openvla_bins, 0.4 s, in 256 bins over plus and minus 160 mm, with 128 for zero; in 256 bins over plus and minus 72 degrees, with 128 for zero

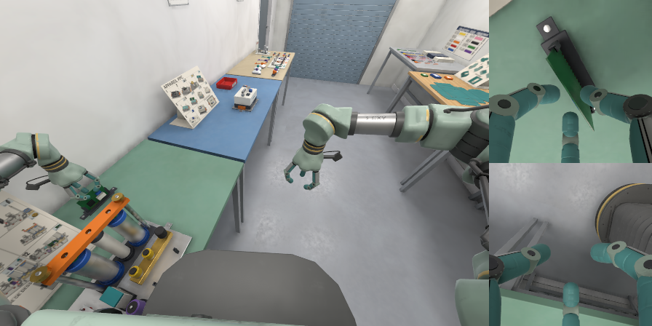R 202 61 593, 0 70 72, -50 62 -60, 47, tips 0 -31 146, 28 16 146, -27 16 146. L -626 116 655, 0 70 71, -95 -21 21, 25, tips 0 20 147, 18 -10 147, -18 -11 147. Base. Camera 1493, 0 -70 -72

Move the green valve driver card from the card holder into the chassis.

128 128 128 128 128 128 84 128 128 128 128 128 128 128 128 128 128 131 131 128 128 128 16 128 122 128 125 130 128 132 130 128 128 128 128
